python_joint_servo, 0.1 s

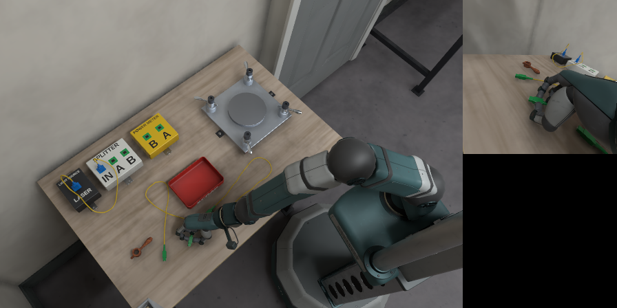R joints -70 46 108 -25 32, 249 599 -3, -20 39 -90, 71 69 15, 0, tips 18 35 105, 23 57 108, 6 43 72. Torso joints 570. Base. Camera -10 668 1199, 35 -24 -91, -45 -89 6
arm.servo_j([-1.216, 0.797, 1.887, -0.431, 0.558])
arm.gripper.move(0.000)
arm.move_thumb(0.018, 0.035, 0.105)
arm.move_index(0.023, 0.057, 0.108)
arm.move_middle(0.006, 0.043, 0.072)
torso.move(0.570)
base.move(0.000, 0.000, 0.000)

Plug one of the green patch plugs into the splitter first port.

arm.servo_j([-1.217, 0.767, 1.898, -0.415, 0.558])
arm.move_thumb(0.019, 0.044, 0.101)
arm.move_index(0.021, 0.047, 0.102)
arm.move_middle(0.006, 0.043, 0.069)
